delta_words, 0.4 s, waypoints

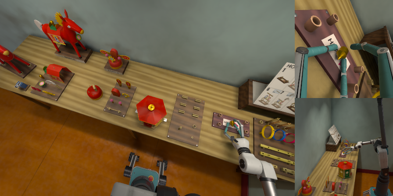R 585 914 215, 19 46 87, 90 -44 4, 38, tips 0 -25 199, 22 13 199, -22 13 199. Base. Camera 935, -1 91 41, 100 1 0

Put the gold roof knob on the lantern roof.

R left 1 down 1 tipaway 0 close 7t500504500i496498500m504498500
